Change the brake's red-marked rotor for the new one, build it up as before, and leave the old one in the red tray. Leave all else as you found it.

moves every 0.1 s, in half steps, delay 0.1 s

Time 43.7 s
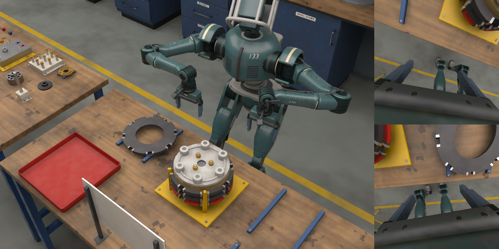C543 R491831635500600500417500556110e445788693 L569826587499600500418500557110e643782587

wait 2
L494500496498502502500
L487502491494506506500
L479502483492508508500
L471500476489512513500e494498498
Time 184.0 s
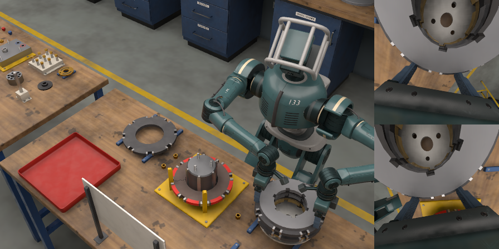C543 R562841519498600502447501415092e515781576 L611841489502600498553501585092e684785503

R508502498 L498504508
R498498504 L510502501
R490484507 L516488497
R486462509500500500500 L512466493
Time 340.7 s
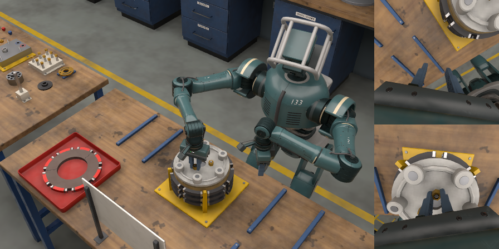C543 R496830544500600500419500558018e484784618 L558815528500600500504500600044e623777493

R498500500500620500500
R498500500500620500500
R498500500500620502500
R498500500500620500500e500490502
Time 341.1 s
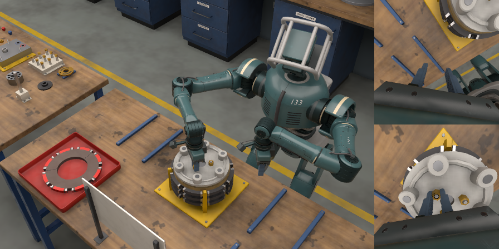C543 R496830544500600500484500599018e484783618 L558815528500600500504500600044e623777493

R498500502500618500500
R498500502502618502500
R498500502502618500500
R498500502500618500500
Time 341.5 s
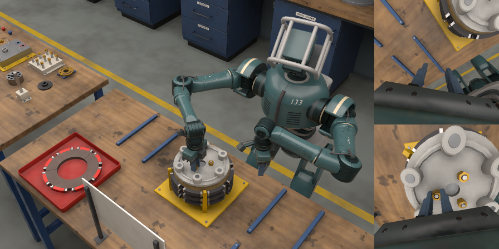C543 R496830544500600500575500566018e484782618 L558815527500600500504500600044e623777493

R498500502502620500500
R498500502502618500500e502486500
R498500502500618500500
R498500502500618500500
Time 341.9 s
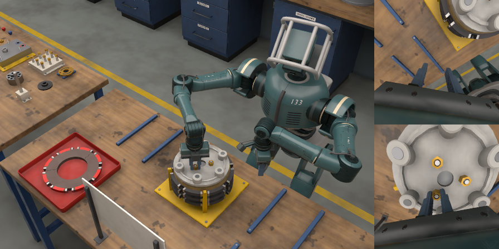C543 R496830544500600499598500482018e484780619 L558815527500600500504500600044e623777493

R498500502502618500500
R500500502502618500500
R500498502500618500500
R500498502500618500500
